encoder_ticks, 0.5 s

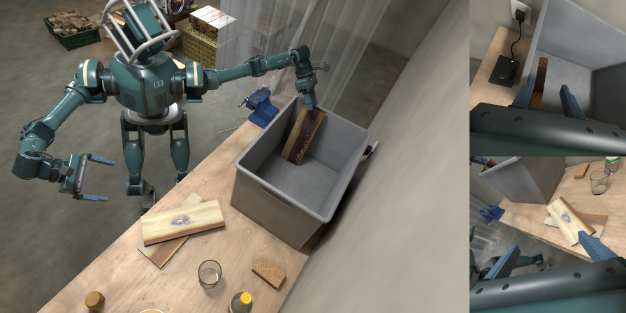R joints 82 28 -47 64 -67 93 -34, 557 -95 1146, -7 82 -57, 96 -10 -27, 110. L joints 84 110 -43 90 -97 93 29, 273 688 1202, 52 35 -78, 73 -66 18, 48. Torso joints 366. Camera 1075 150 1926, -59 18 -78, 15 98 12
2983,2369,1519,2781,1291,3103,1662,110,3005,3300,1558,3069,941,3112,2376,48,366

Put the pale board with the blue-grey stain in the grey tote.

2882,2338,1520,2668,1364,3044,1820,110,2964,3278,1692,3061,920,3180,2378,61,362
